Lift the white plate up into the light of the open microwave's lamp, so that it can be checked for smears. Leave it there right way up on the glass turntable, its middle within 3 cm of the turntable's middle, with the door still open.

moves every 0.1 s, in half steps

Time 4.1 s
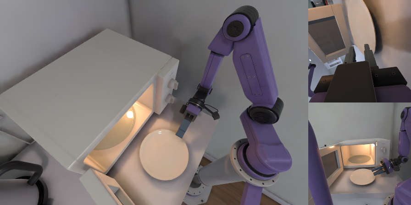C557 R532638304451541423522591535026e561547347

R507520546500508500500e514518543
R500526523500506500500e495526532
R493530503
R488524488
R487514483
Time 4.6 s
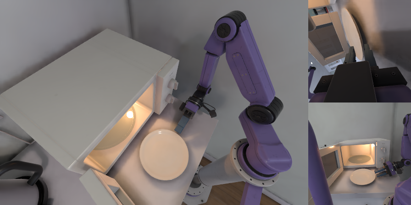C557 R532644310448541425524591534026e559554355

R488508481
R488504481
R489502484
R489500487
R493500491
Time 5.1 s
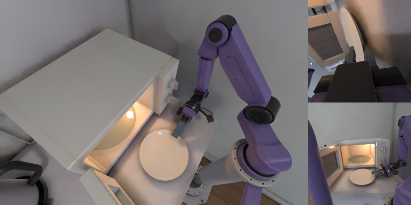C557 R528646304448541425524591534026e553555352

hold
hold
R500500500500500500474
hold
hold
hold
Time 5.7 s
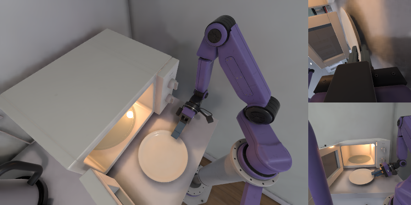C557 R528646304448542426524591534005e552555352

hold
hold
R500496500
R498488496
R495478492
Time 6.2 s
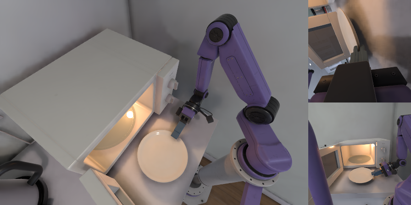C557 R528644304448543426525590535004e552554351

R488466488
R481456489496502502500e520460458
R476456490496508502500e524462456
R476464493499510502500e520470463
R485478494e511484478
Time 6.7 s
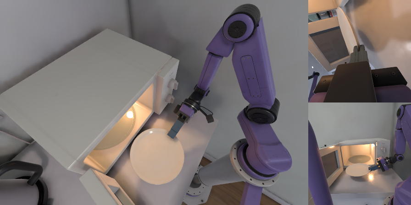C557 R522635301444543429526590534004e557543340

R494492499496502502500e503498495
hold
hold
R486494501499508502500
R469488500499516502500e502492478
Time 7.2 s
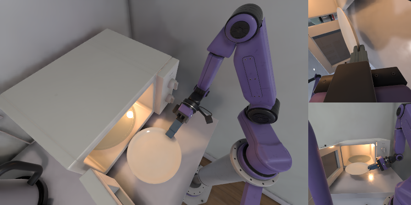C557 R520634301441542432528591532004e558543338

R457486502499522502500e508490467
R450484505499530502500e509488461
R447484508499534502500e507488457
R448486509501534503500e504490458
R451490512501534503500e499494462
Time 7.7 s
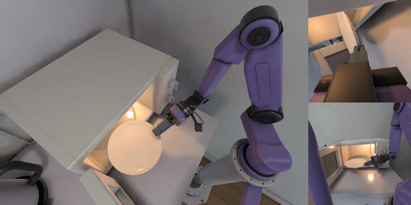C557 R506630303423543453536590524004e560539327

R451492515499536502500e493496465
R451494520499536502500
R450496521499534502500
R448496525499534502500
R446496528499536502500e491502472
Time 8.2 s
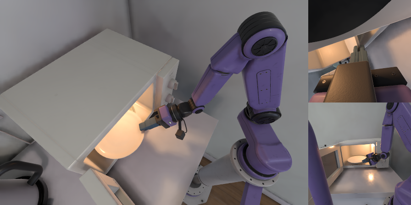C557 R492630309412544483543590510004e556538318

R445496530500534500500
R445498530500532500500
R449500528499530502500
R452504525499526502500
R462506521499520502500
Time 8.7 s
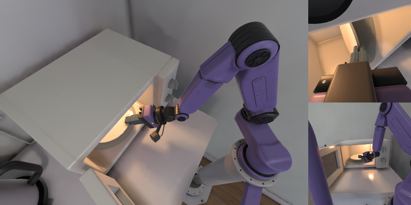C557 R478631316412546508546589496004e550540312

R469510517501516503500
R479514511501510503500
R489514507501506503500
R495506504501502503500
hold
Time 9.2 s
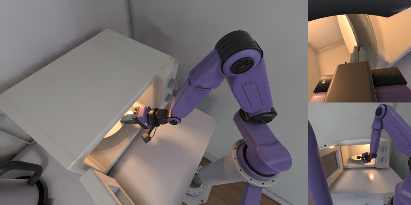C557 R474634318413546515546589493004e544543311

R500498500
hold
R500500500502500501514
hold
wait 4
R503502499
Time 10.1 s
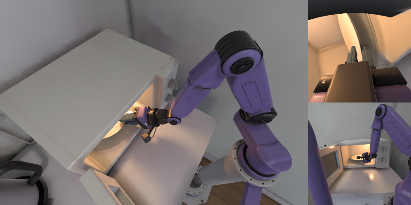C557 R474634318412546515545589494017e544544311

R518500497
R539496493500500500508
R559482486500502500500e547476488
R577472481501504498540e569468483
R575462480500504500540e582464484
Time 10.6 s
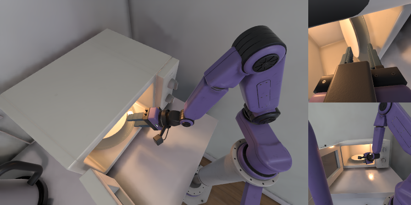C557 R486630316413546516545589493055e554539308

R565462481500504500539e577466488
R549468485
R533478492
R516490496
hold
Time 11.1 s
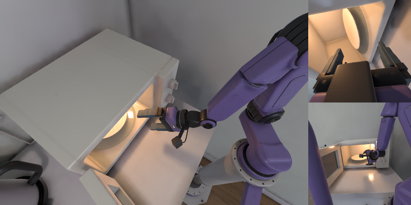C557 R498623312413546518545589492094e568532306

hold
hold
hold
hold
hold
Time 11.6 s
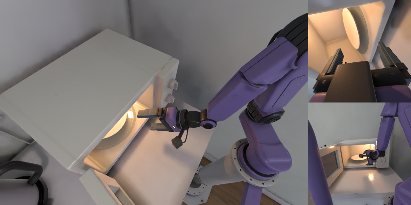C557 R498623312413546518545589492094e568533306

hold
hold
hold
hold
hold
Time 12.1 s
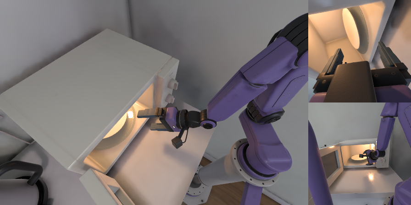C557 R498623312413546518545589492094e568533306

done
